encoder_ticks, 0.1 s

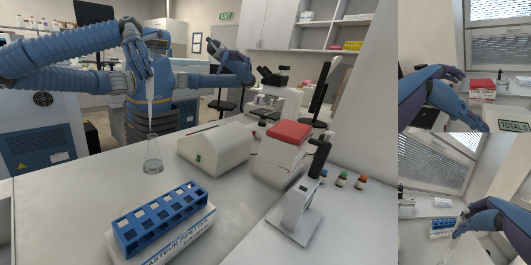R joints 118 68 -79 129 -126 96 -80, 637 -348 1251, 54 9 -84, 67 -65 36, 24, tips 15 24 145, 23 63 143, 6 62 142, -10 57 138. L joints 97 48 -57 134 47 -91 113, 618 98 1265, 54 -54 -65, -83 -46 -31, 116, tips 15 27 139, 23 -111 142, 6 -111 142, -11 -111 137. Torso joints 293. Camera 1172 -641 1324, -65 65 -40, 68 73 7
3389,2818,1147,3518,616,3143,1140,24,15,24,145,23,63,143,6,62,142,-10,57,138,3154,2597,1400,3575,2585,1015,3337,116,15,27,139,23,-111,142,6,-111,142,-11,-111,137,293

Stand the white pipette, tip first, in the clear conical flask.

3368,2827,1140,3535,593,3131,1159,9,16,34,145,22,54,140,6,58,140,-10,56,137,3154,2597,1400,3575,2585,1015,3337,116,15,27,139,23,-111,142,6,-111,142,-11,-111,137,293
